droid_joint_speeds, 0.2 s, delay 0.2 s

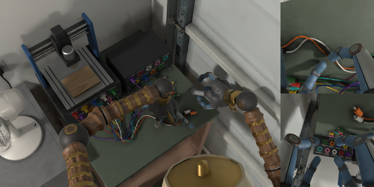R joints 59 32 -67 110 46 -69 -72, 782 -192 947, 62 46 -63, -23 88 41, 62, tips 0 -41 179, 40 0 179, 0 41 179, -40 0 178. L joints 20 70 -94 82 70 -84 38, 708 -5 831, 0 0 -100, -90 43 0, 13, tips 0 17 163, 145 0 159, 0 -16 163, -144 0 159. Torso joints 354. Base. Camera 4 114 2301, 50 -2 -87, -9 -100 -3

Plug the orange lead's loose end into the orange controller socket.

[0.00, 0.00, 0.00, 0.00, 0.00, 0.00, 0.00, 0.68, 0.000, 0.000, 0.000, 0.000, 0.000, 0.000, 0.000, 0.000, 0.000, 0.000, 0.000, 0.000, 0.02, -0.01, -0.01, 0.03, -0.01, 0.00, 0.01, 0.83, 0.000, 0.039, -0.001, 0.000, 0.000, 0.000, 0.000, -0.033, 0.000, 0.000, 0.000, 0.000, -0.001, 0.000, 0.000, 0.00]
